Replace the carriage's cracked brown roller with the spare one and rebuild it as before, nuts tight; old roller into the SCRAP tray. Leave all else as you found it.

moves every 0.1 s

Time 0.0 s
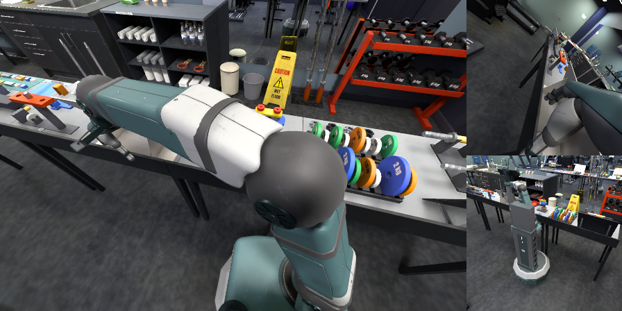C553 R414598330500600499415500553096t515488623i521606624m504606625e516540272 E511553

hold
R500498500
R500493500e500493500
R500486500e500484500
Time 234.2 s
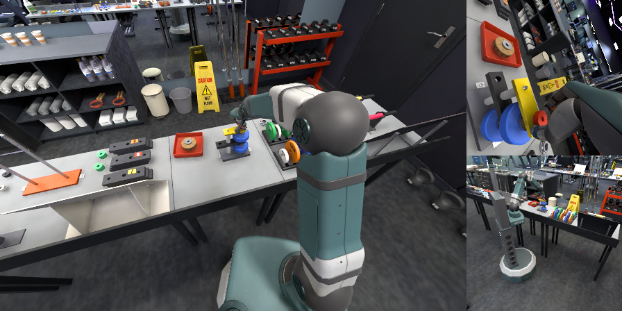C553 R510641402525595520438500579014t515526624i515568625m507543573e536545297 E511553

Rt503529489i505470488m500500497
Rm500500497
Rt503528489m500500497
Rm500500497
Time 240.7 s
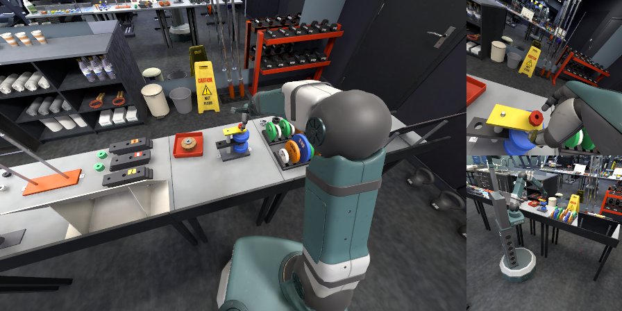C553 R511635399479598502507500600028t515517624i515576625m506543574e540542294 E511553

R499499497500486489500
R499499496500486489500
R499500496501485489500
R499502497501487491500
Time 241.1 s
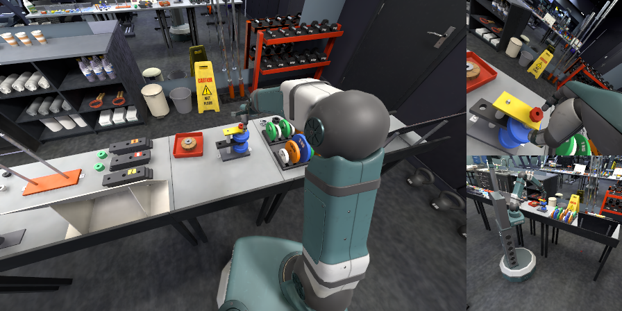C553 R512635398495600499485500599028t515517624i515576625m506543574e539542294 E511553

R499505498501492495500
R500507499500497498500
hold
hold
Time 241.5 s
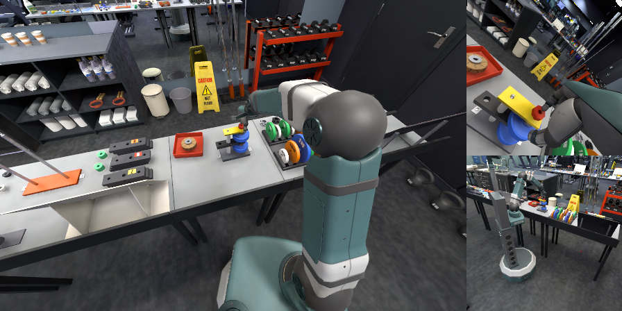C553 R512637397500600500478500597028t515517624i515576625m506543574e539542294 E511553

R507503500500501500500
R512504499500502500500
R512504492499502500500
R508503485
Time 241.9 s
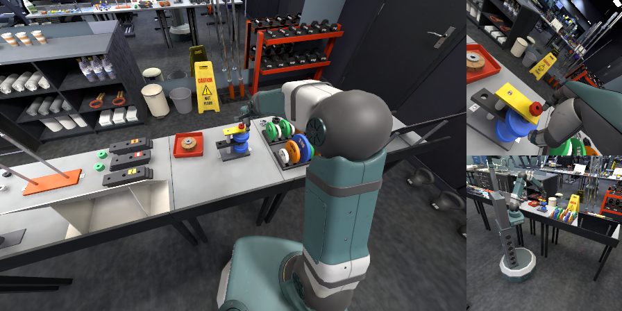C553 R515637396500600501479499598029t515517624i515578625m506543574e540541293 E511553

R500503483499500500500
R493504485499498500500i500497501
R487503493498497500500i501496501
R483504502498497500500i501495500
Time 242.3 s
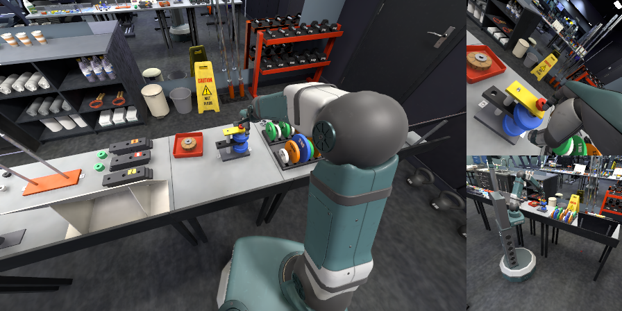C553 R512637391500600501477499597029t515517624i514578626m506543574e540540290 E511553

R486504511
R492504516i501497500
R500504516499501500500
R507504514499502500500i501503501
